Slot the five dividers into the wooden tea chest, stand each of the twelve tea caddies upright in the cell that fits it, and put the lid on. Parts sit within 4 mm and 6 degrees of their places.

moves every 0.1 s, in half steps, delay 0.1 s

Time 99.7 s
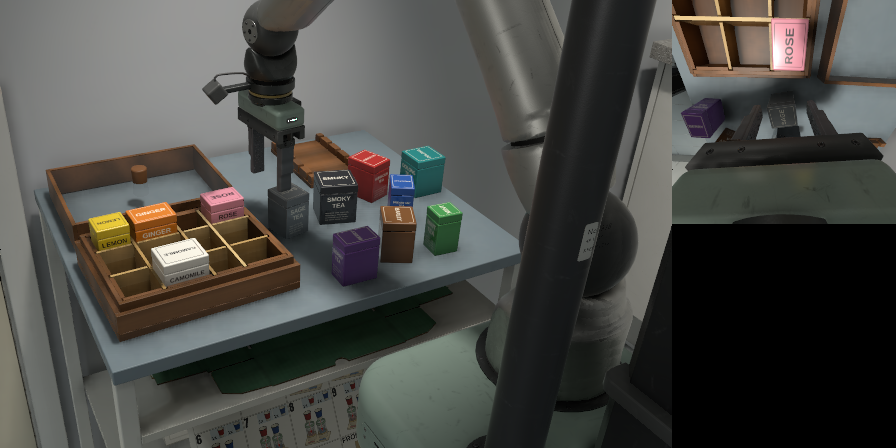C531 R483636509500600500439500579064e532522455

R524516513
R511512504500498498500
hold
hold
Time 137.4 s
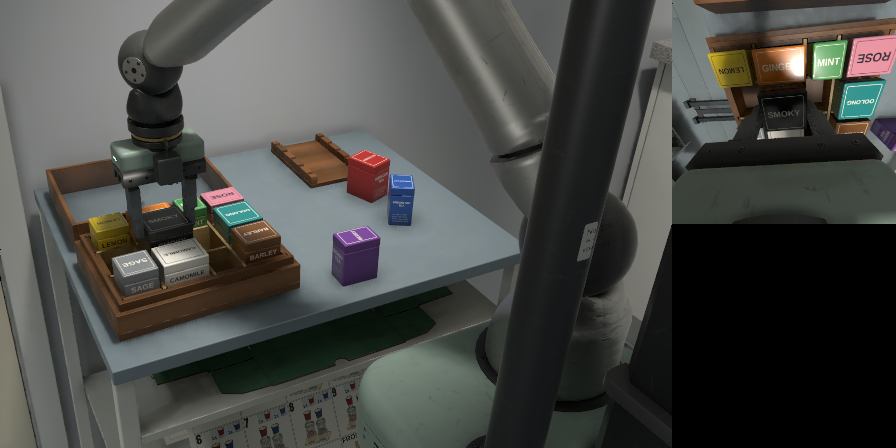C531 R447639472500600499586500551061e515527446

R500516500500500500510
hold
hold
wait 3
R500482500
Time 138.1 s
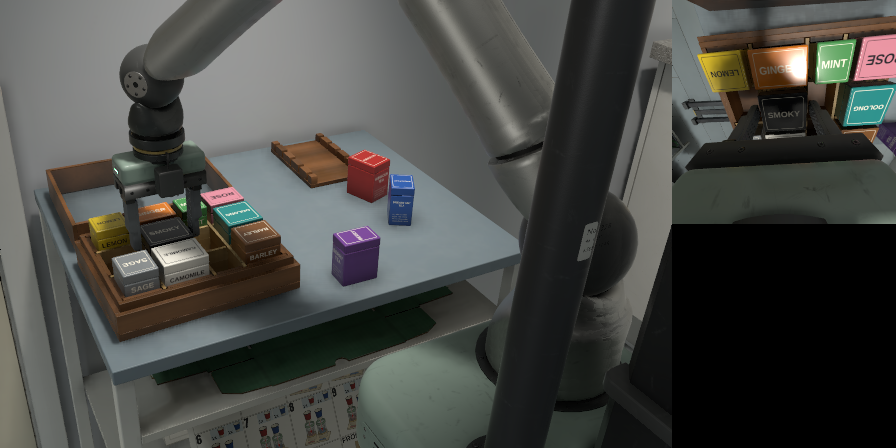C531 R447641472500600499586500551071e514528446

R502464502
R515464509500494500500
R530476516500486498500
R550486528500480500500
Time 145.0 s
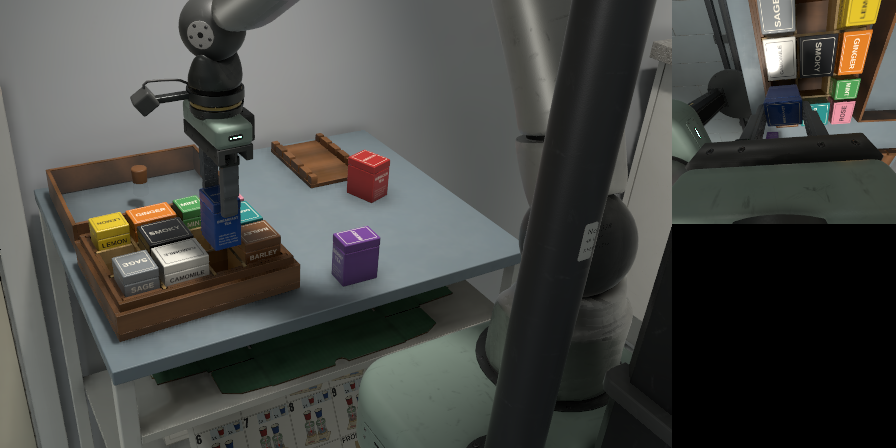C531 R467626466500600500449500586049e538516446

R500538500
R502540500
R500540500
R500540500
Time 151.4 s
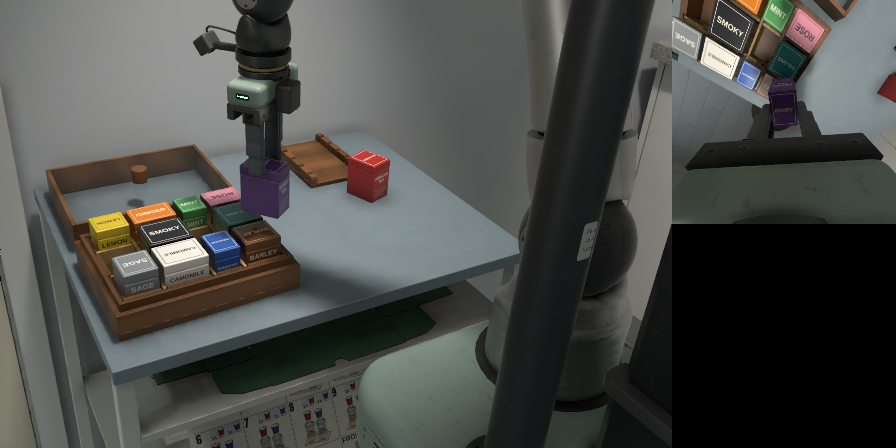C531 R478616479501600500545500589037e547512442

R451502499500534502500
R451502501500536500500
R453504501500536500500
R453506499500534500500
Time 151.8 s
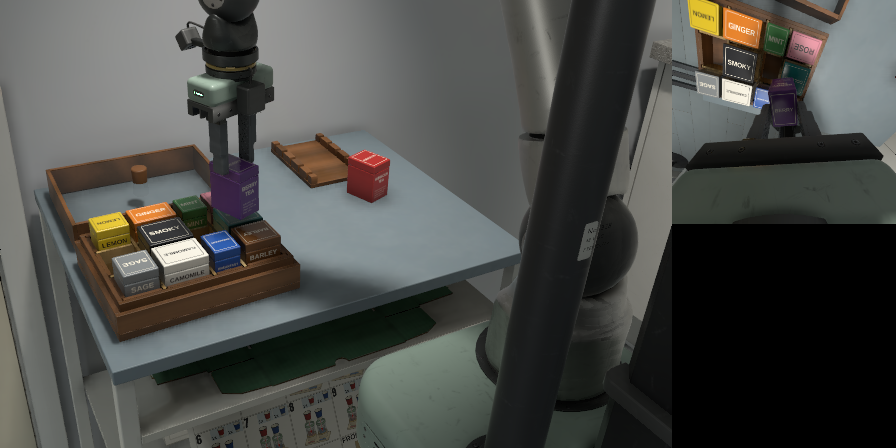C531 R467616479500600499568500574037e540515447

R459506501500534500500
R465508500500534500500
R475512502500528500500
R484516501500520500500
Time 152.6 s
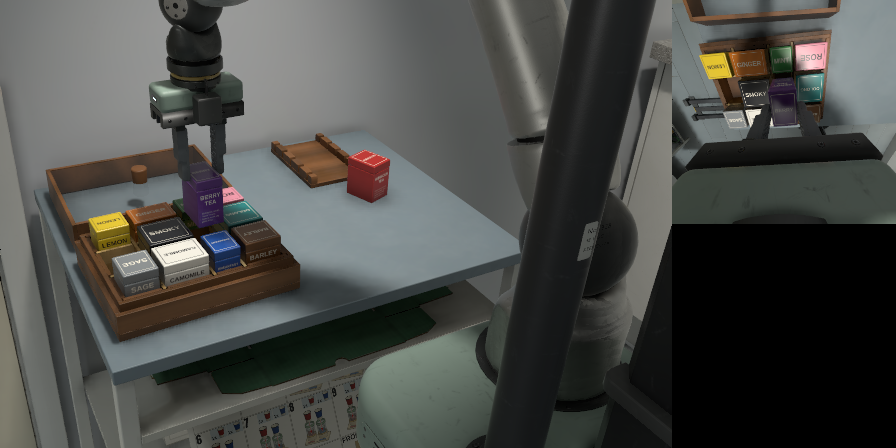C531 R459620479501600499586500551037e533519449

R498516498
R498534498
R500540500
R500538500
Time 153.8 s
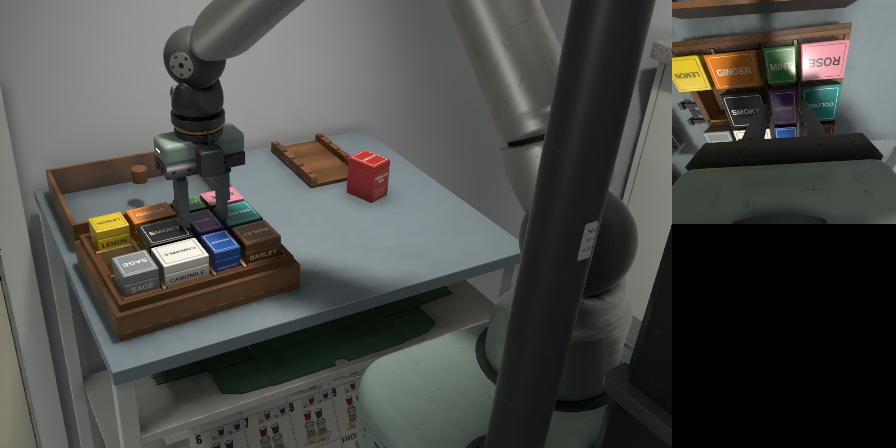C531 R459637479500600500586500551044e527524454

R500500500
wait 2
R500498500
R502492502
R510486512500498500500
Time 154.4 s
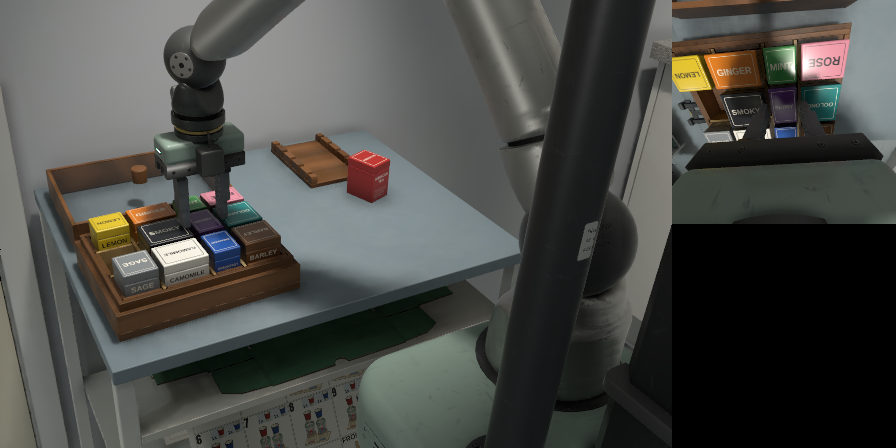C531 R459637479500600500586500551044e527524454

R522484524500494500500
R539488540500492500500
R555492555500492500516
R563496565500492500500
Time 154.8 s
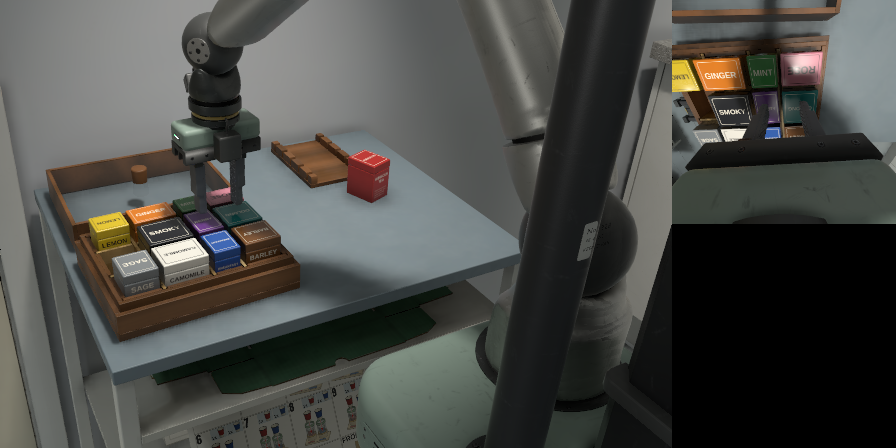C531 R467634488500600500583500555045e533522456

R566500569500492500500
R566500571500490498500
R566500571500490498500e538504527
R566500571500492500500
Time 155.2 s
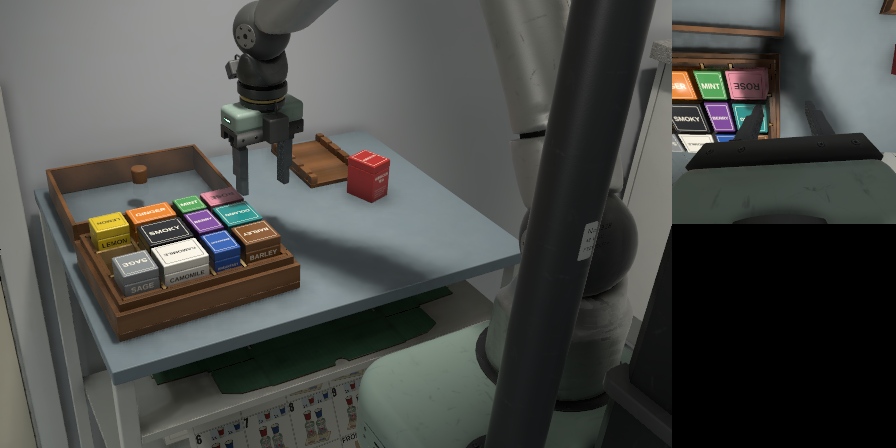C531 R482634503500600500579500561060e541522461

R568502572500492500500
R568502570500492500500
R568504572500492500500
R568504572500490500500
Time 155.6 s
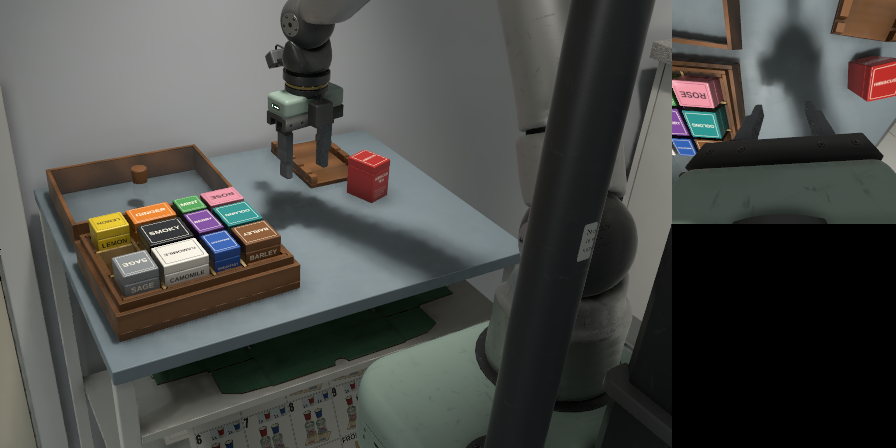C531 R497634519500600499575500566060e549523466

R566504571500490500500
R568506572500492500500
R566506569502492498500
R558508562502492498500
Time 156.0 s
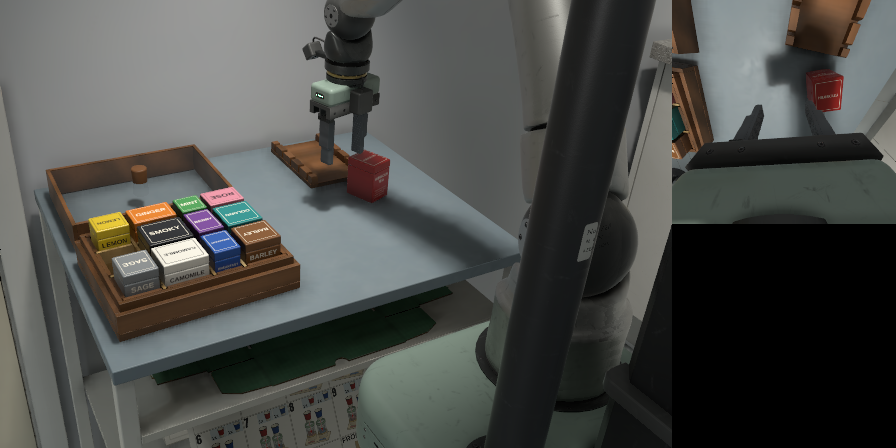C531 R512635534500600500570500571060e555527473

R546508549500492500500
R534512537500492500500
R524514525
R512508512500498500500
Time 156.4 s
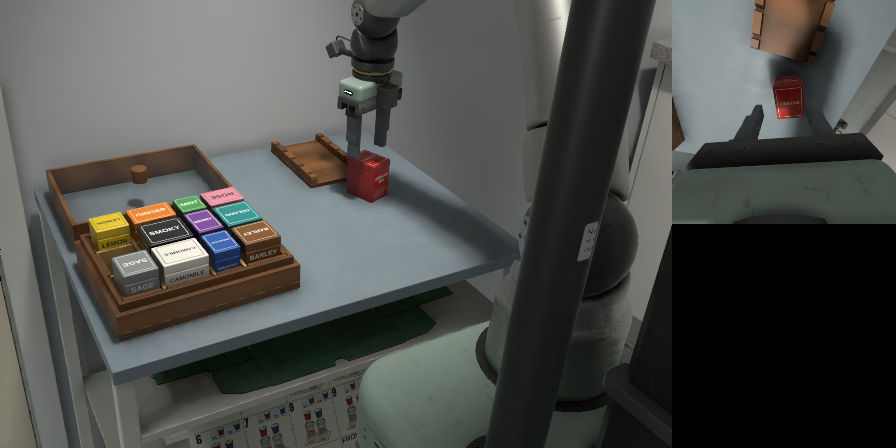C531 R520638543500600500567500575060e559530478

R504502503
hold
hold
R500510500
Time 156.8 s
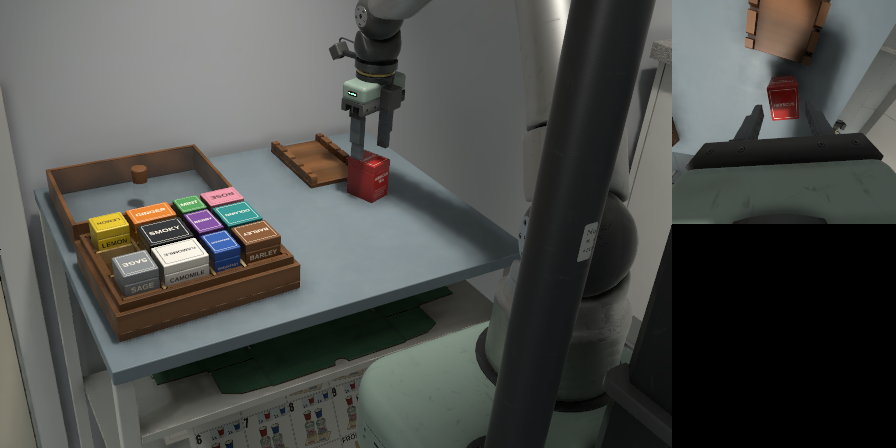C531 R520638543500600499566500575060e559531478

R500520500
R500520500
R498514500
R498508500
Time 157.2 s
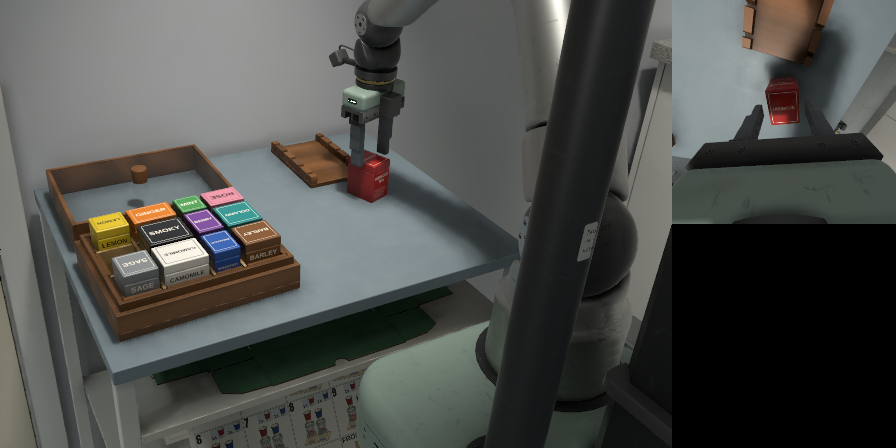C531 R520642543500600500566500575060e558532479

R500504500
hold
R500500500502500500474
hold
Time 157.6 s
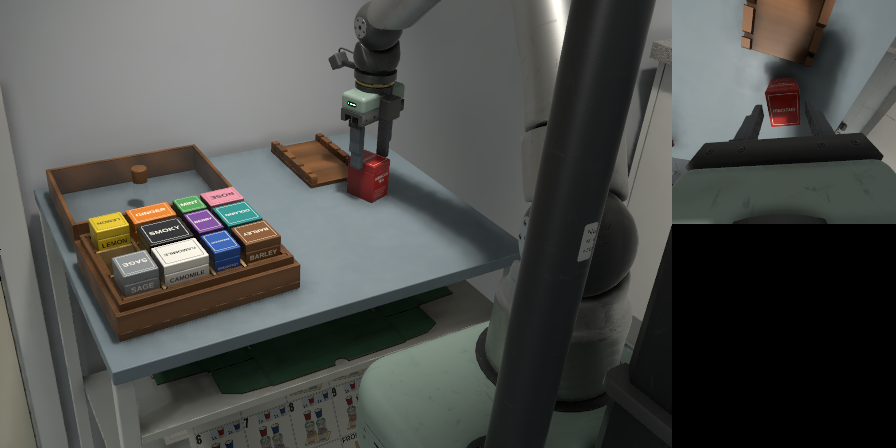C531 R520642543500600500566500575056e558532479

hold
hold
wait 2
R500478500
R500450500
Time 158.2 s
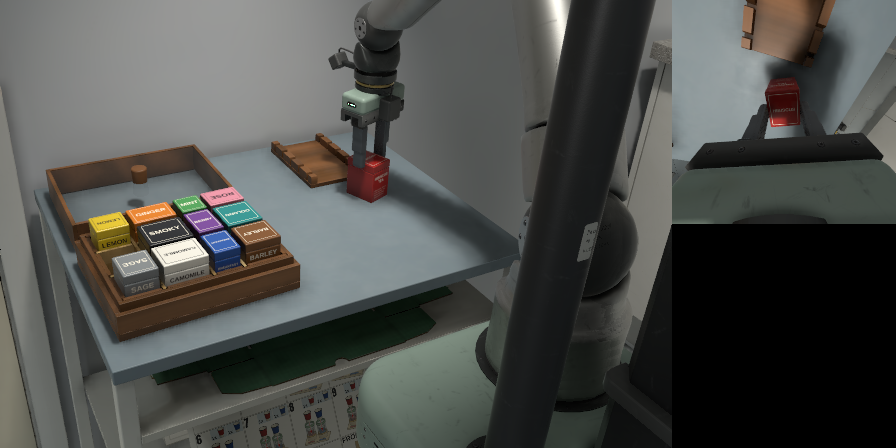C531 R520642543500600500566500575045e558531479

R500424498
R498412498
R488426490498502500500
R476448477498504500500e498482475
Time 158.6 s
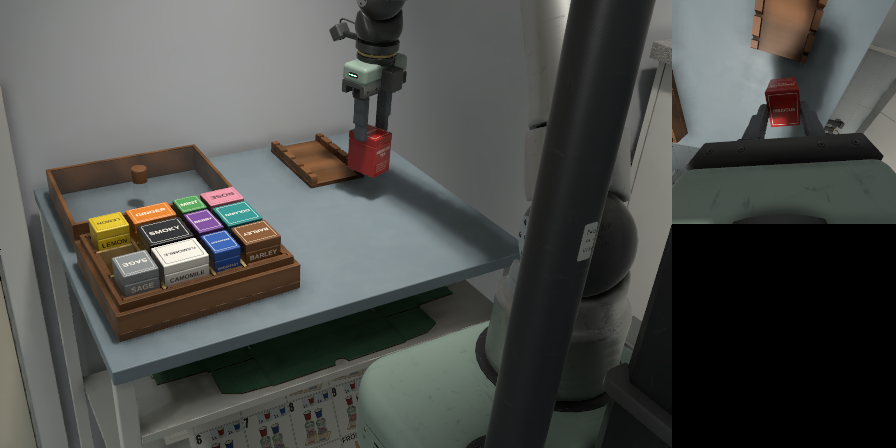C531 R520625543500600501566500575045e559525471

R455468459500504500500e491482474
R441478444500506500500
R429484434500508500500
R425488431500508500500
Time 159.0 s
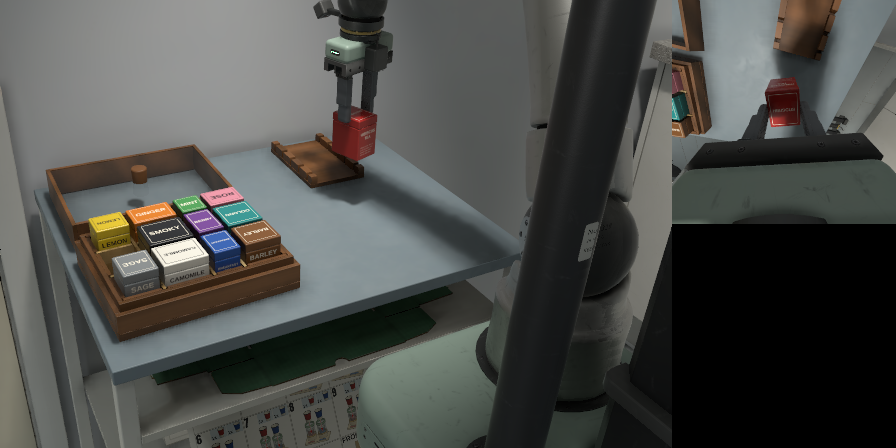C531 R509619533500600500570500572045e555521465

R424490429500506500500
R423494431498506500500
R423494431500508500500
R424494429500508500500
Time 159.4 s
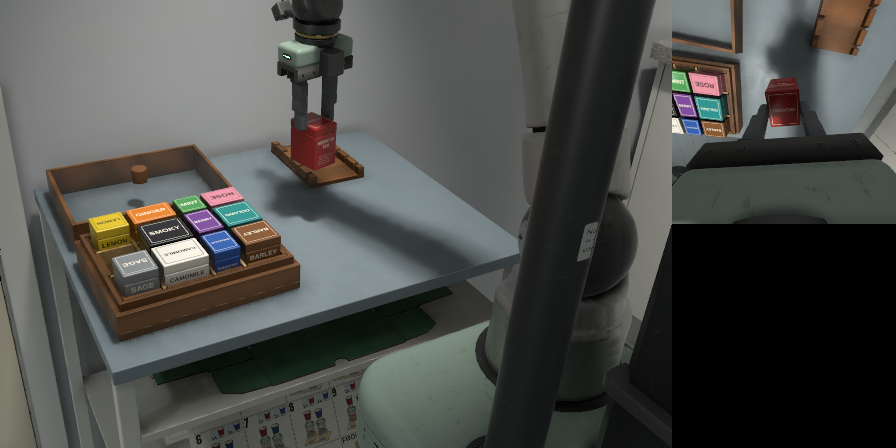C531 R492617518500600500573500568045e549519459

R424494429500508500500
R423496431500508500500
R423498431500506500500
R424498429500506502500
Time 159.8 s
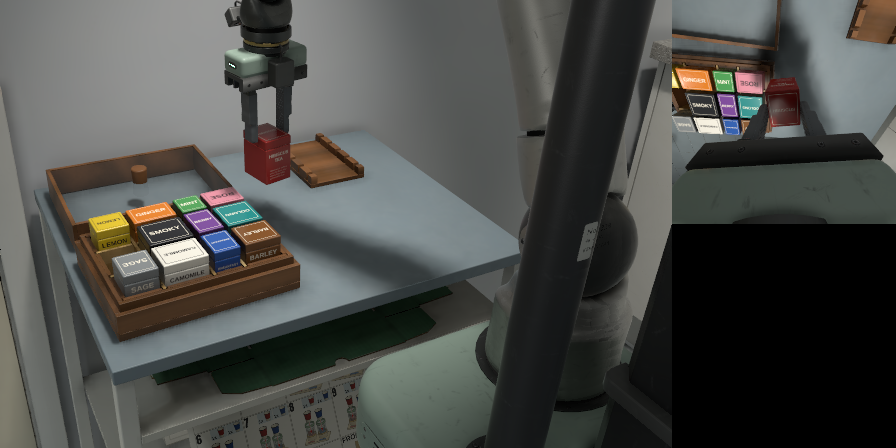C531 R475616502501600501577499563045e541519455

R423500431498508502500
R423500431498508500500e462512497
R423502431500506500500e460514497
R426502429500506500500
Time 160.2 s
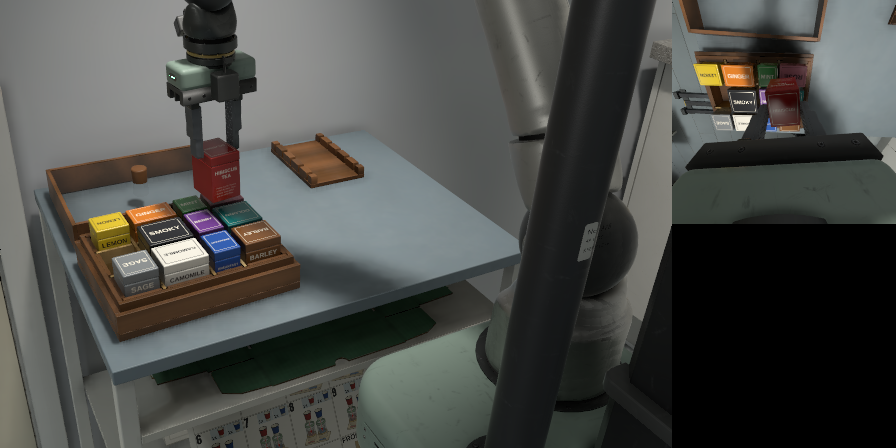C531 R458616487501600500581500559045e533521453

R424502429500508502500
R423506431500508502500
R434508439500506500500
R446510451500506500500
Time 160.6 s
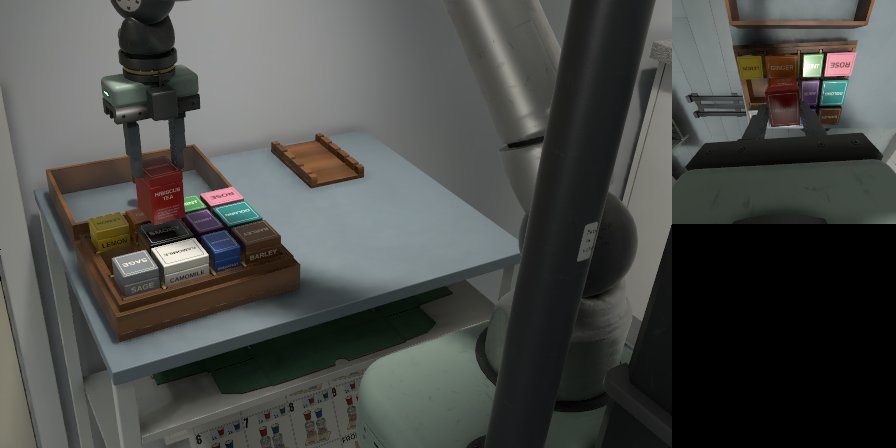C531 R441617471500600500584500554045e522525451

R462512464500506502500
R474514477500504502500
R488510490500502500500
hold
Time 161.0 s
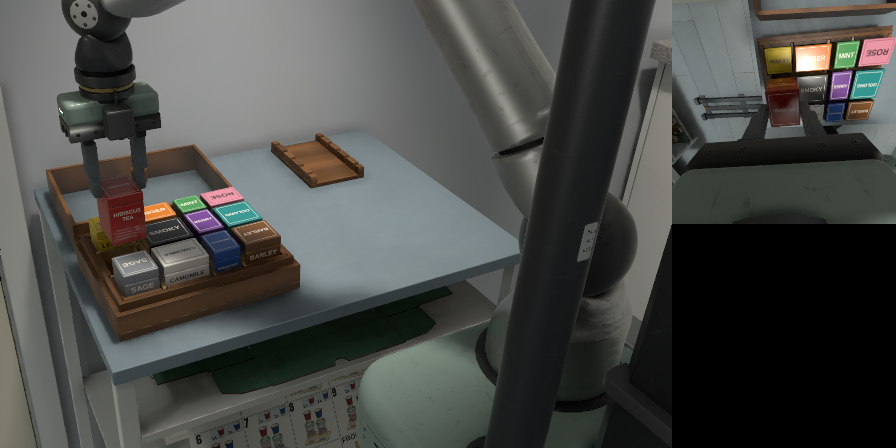C531 R434620464500600500586500551045e517528450

hold
R500498500
R500502500
R500516500502500500500
R500532500
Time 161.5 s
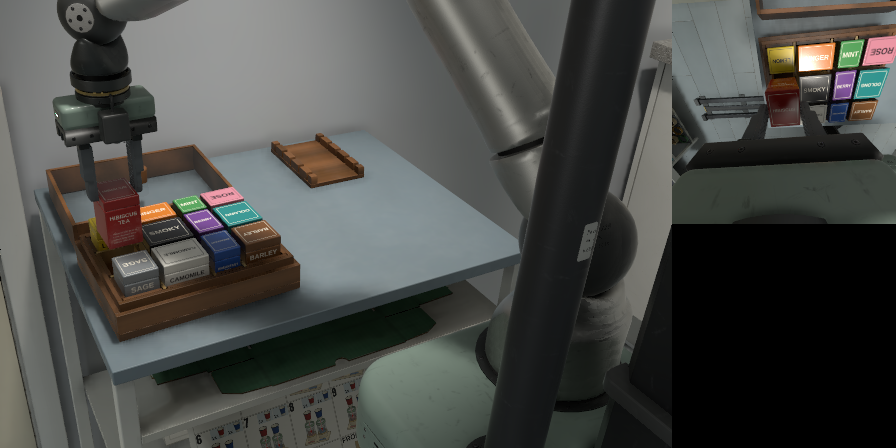C531 R434620464500600500586500551045e516528450

R500538498
R502538498
R500538500
R500536500
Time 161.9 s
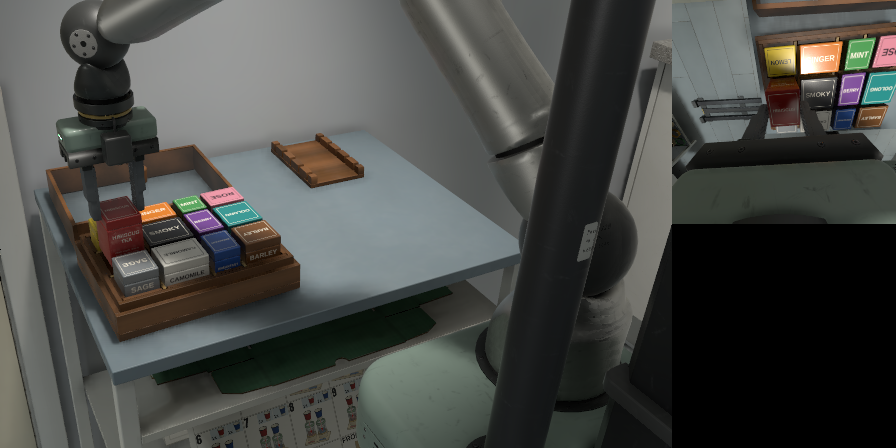C531 R434629464500600501586500551045e514531451

R500534500
R500532500
R500524500
R500514500500500500510
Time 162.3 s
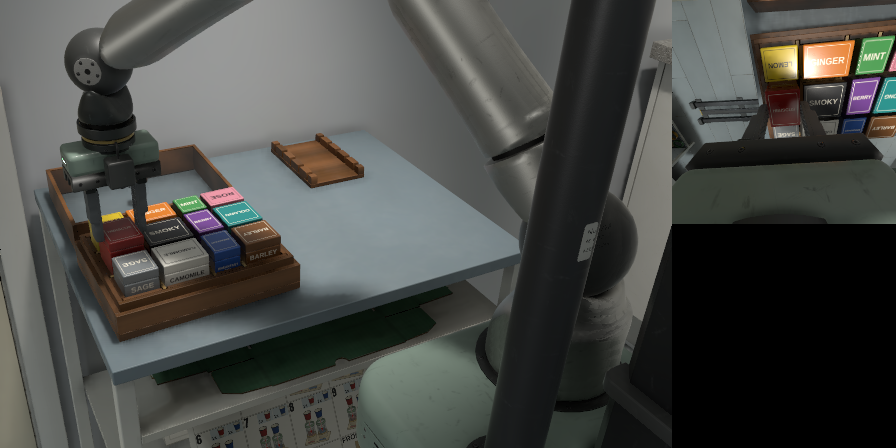C531 R434636464500600501586500551045e511533452

R500506500500500500507
hold
hold
hold
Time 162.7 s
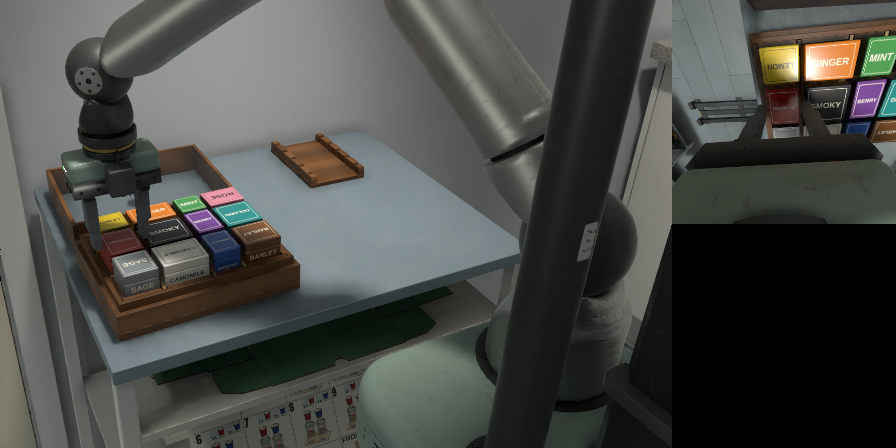C531 R434637464500600501586500551052e511533452

hold
R500496500
R500492502
R497488518
R495484536500502500500
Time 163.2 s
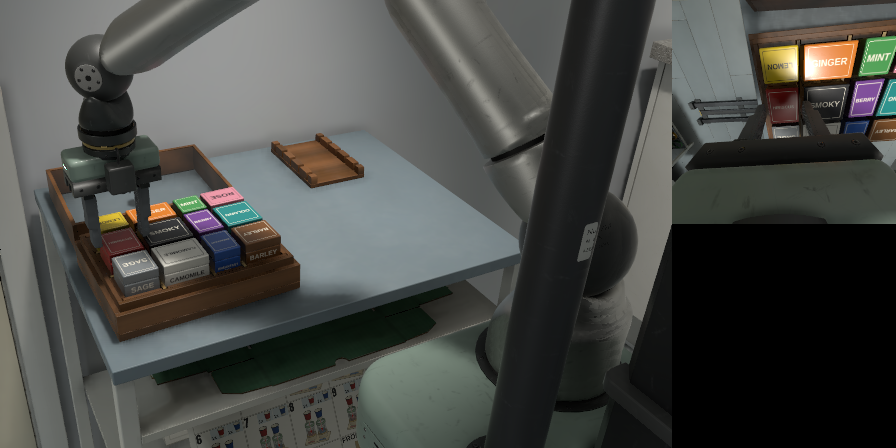C531 R433636466500600501586500551052e511533453

R493488562e502516531
R489494583500502500490
R488500599
R487500603500502500500
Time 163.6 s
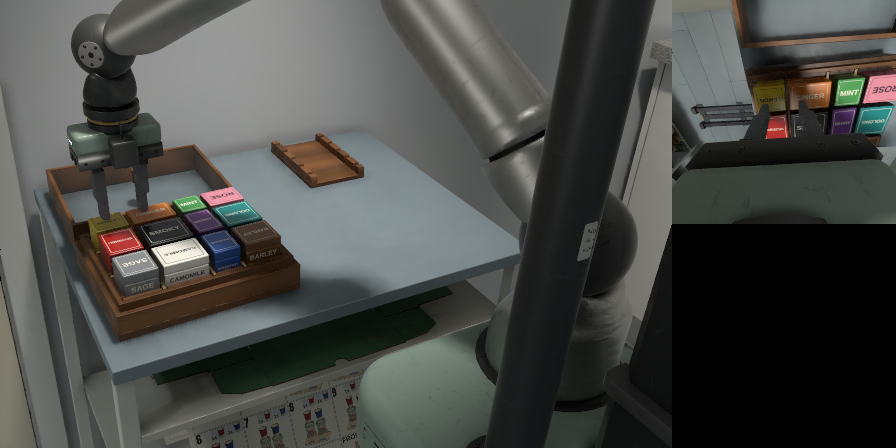C531 R431634483500600500587499550042e511539460

R486502607
R486504607
R487504605500502500500
R485506603
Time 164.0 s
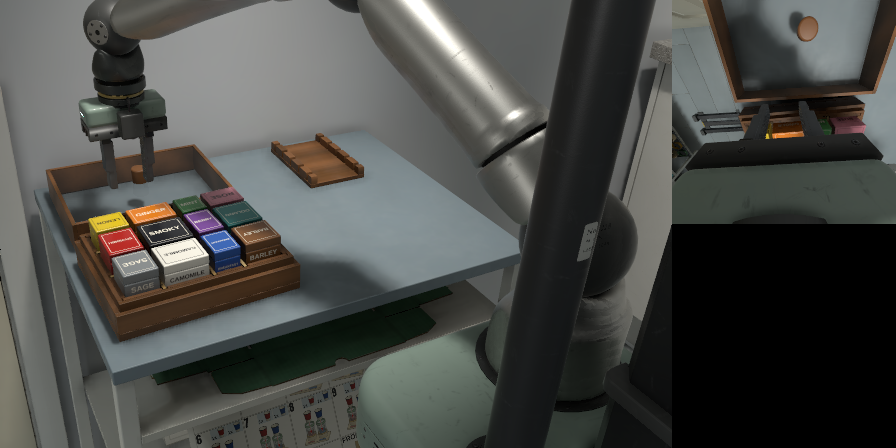C531 R428634506501600500587500549042e507550470

R487508591
R490510575502502500500
R492512555
R493514535
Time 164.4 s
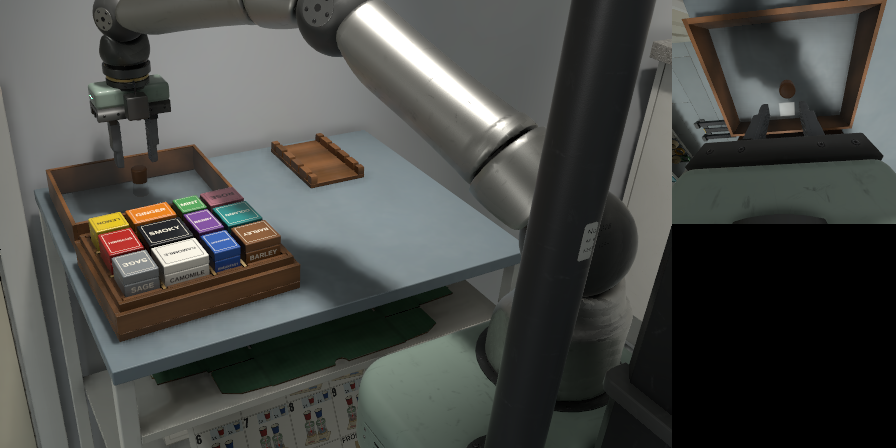C531 R426637523501600500588499548042e502565476

R497508518
R499502506500500502500
R500500500
hold
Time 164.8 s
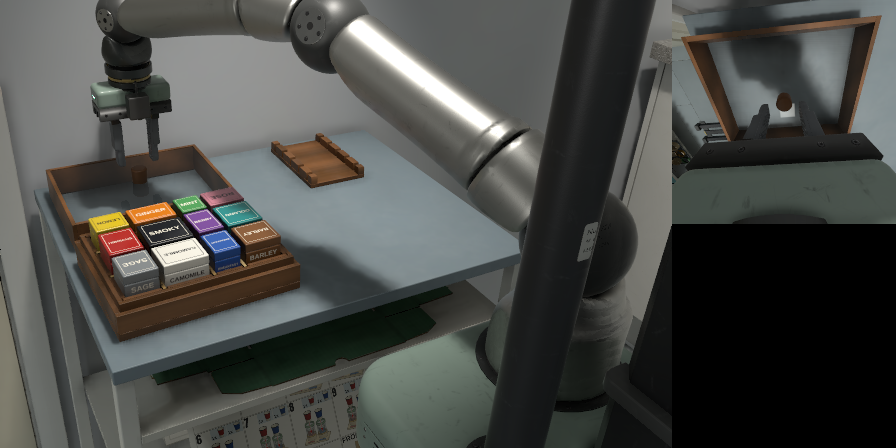C531 R426638526500600500588500548042e501568477

R500502498
R500516500
R500532500
R500534500
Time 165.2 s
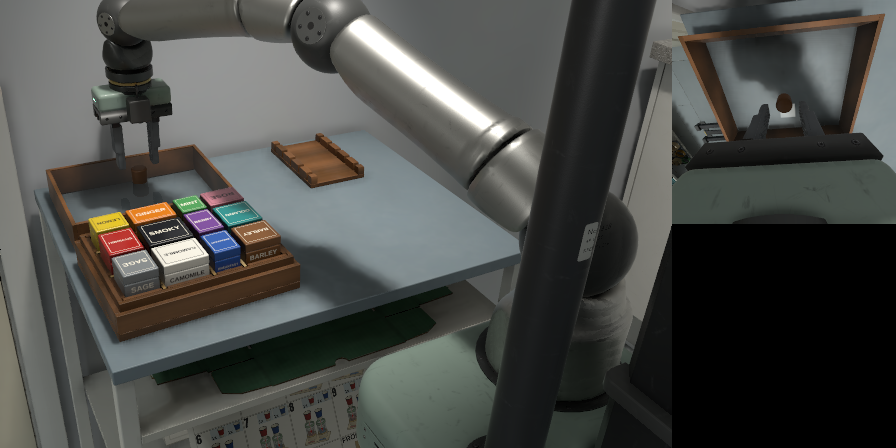C531 R426641525500600500588500548042e501569477

R500522500
R500512500
R500508500
hold
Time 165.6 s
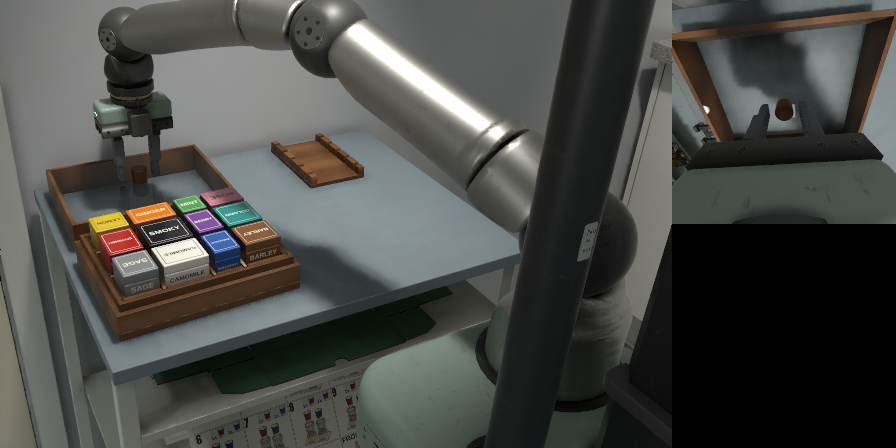C531 R426645525500600500588500548042e501570477

hold
R500498500500500500472
hold
hold
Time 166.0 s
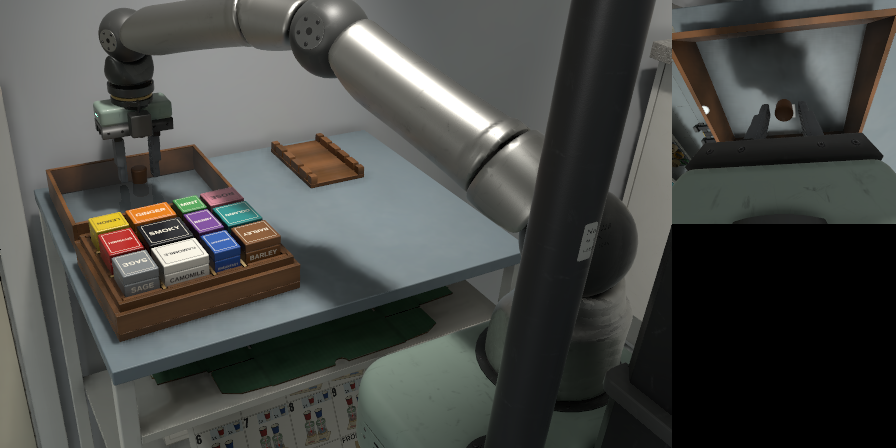C531 R426645525500600500588500548025e501570477

hold
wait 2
R498488500
R498472500
R500448500
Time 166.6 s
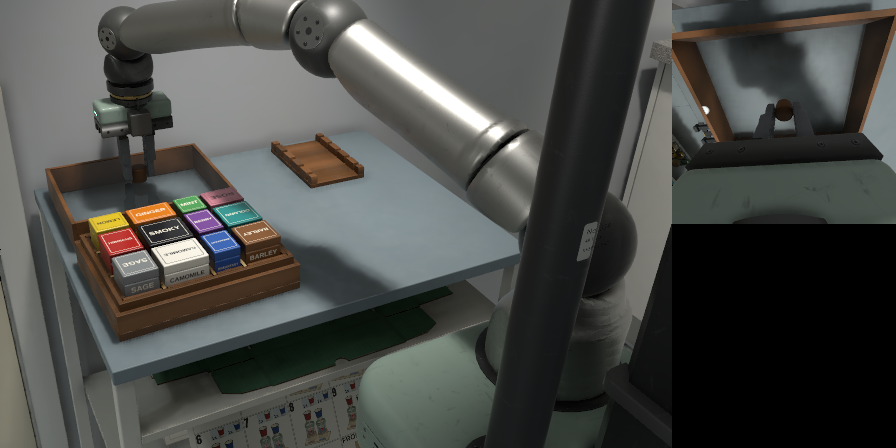C531 R426642525500600500588500548025e501569477

R500430500
R500424500
R501426496
R507436485
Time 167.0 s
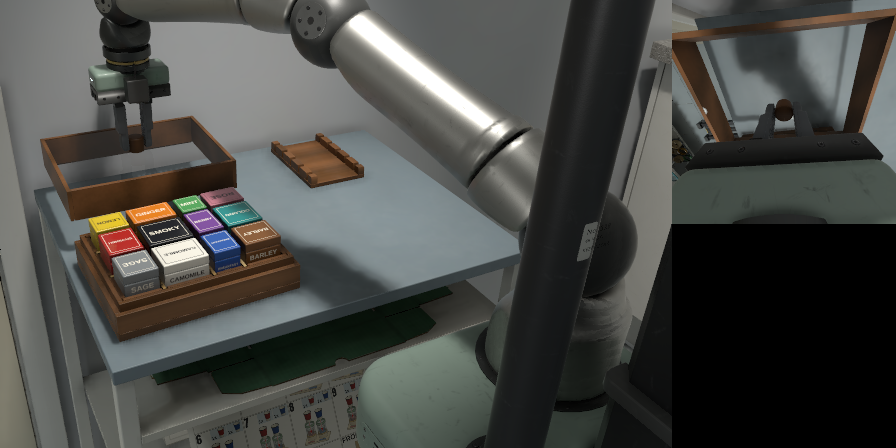C531 R426627525500600500588500548025e501565475

R516450470
R530466451e545420488
R539478432500498500500
R546486419
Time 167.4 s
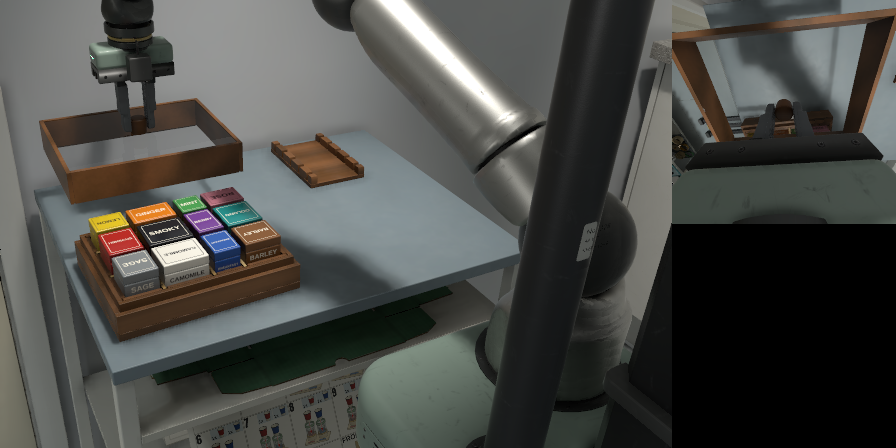C531 R432619515500600500588500548025e510548471

R547490411
R547494411498498498500
R547496411
R547500413500498500500
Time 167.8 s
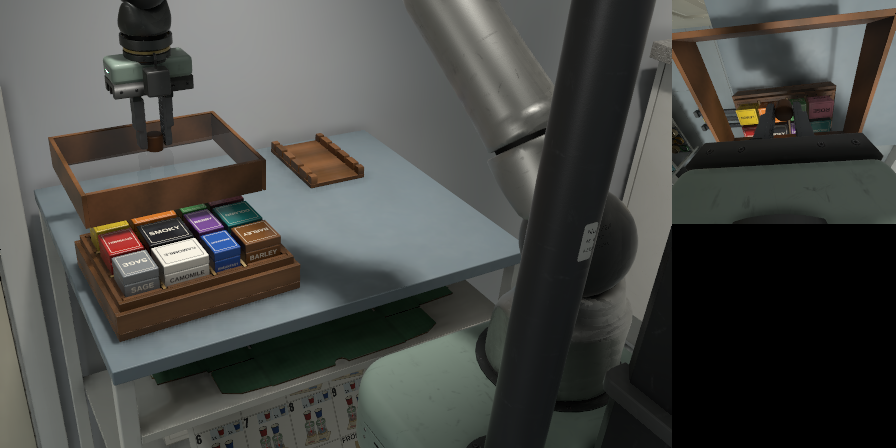C531 R442618495500600500587500549025e521532461

R546502415500498500500
R542506424
R534508437498498500500
R525512454
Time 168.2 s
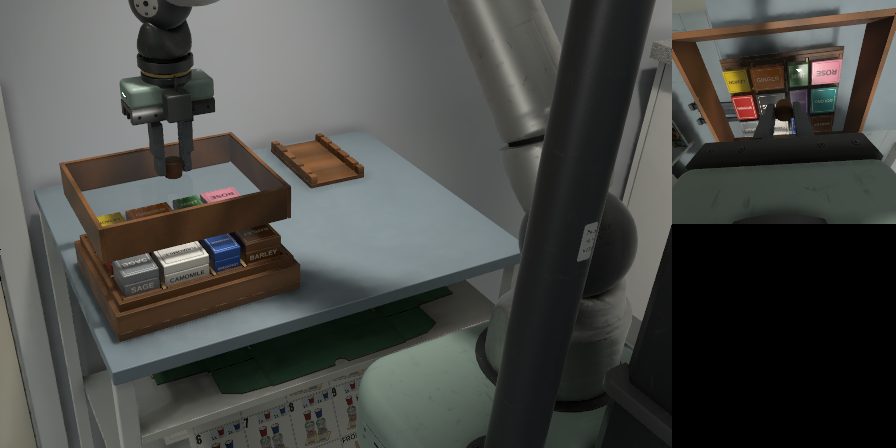C531 R451620478500600500586500550025e528522452

R516514470500498498500
R507510485
hold
hold
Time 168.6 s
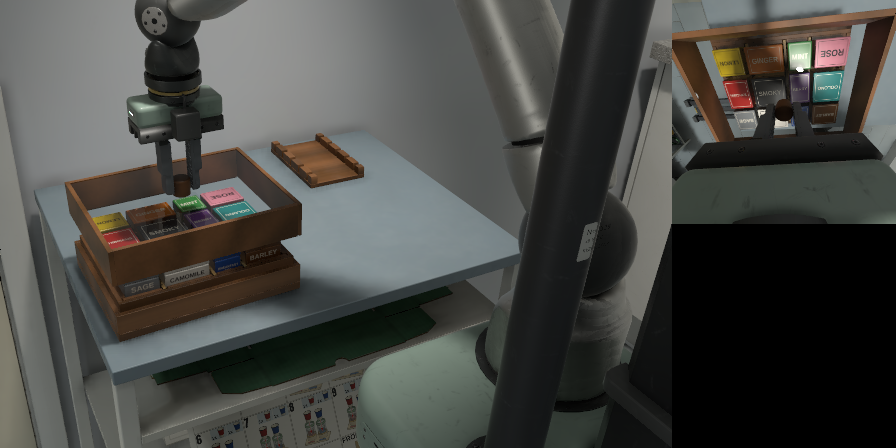C531 R453622474500600500586499551025e529521450

hold
R500514500
R500532502500500502500
R500540502e490512519
R500536500
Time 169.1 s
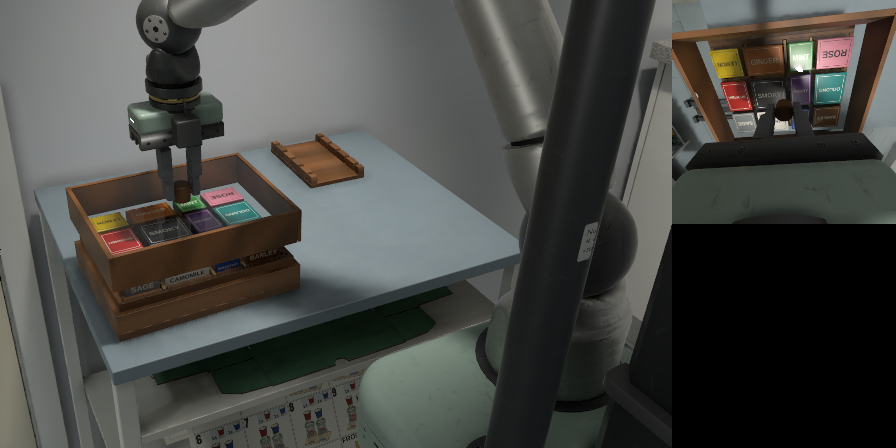C531 R453627475500600500586500551025e528523453

R500528498
R500522498
R500514500
R500508500
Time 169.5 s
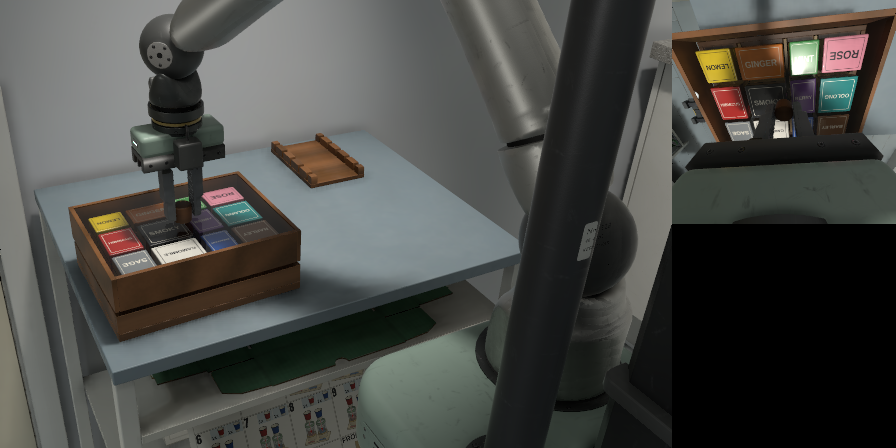C531 R453634474500600500586500551025e526525455

hold
hold
R500502500500500500515
hold
